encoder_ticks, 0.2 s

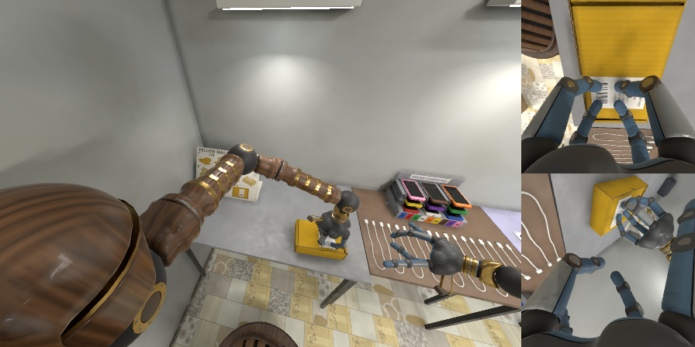R joints 72 92 -129 98 3 36 67, 650 -319 1020, 34 83 -45, 30 36 88, 22, tips 0 -21 178, 144 0 160, 0 20 179, -146 0 157. L joints 13 79 -109 91 78 -72 -38, 614 -85 908, 0 0 -100, 49 87 0, 40, tips 0 29 178, 29 0 179, 0 -30 179, -29 0 178. Torso joints 448. Base. Head 25 42. Camera 113 32 1699, 67 32 -67, 42 -91 0
2869,3093,576,3164,2087,2460,2815,22,0,-21,178,144,0,160,0,20,179,-146,0,157,2191,2952,810,3084,2940,1234,1621,40,0,29,178,29,0,179,0,-30,179,-29,0,178,448,0,0,2048,2333,2527

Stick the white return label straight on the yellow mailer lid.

2868,3092,576,3163,2087,2461,2815,23,0,-21,178,147,0,157,0,21,179,-145,0,158,2190,2949,810,3078,2941,1235,1615,44,0,33,179,33,0,179,0,-33,179,-33,-1,179,448,0,0,2048,2333,2527
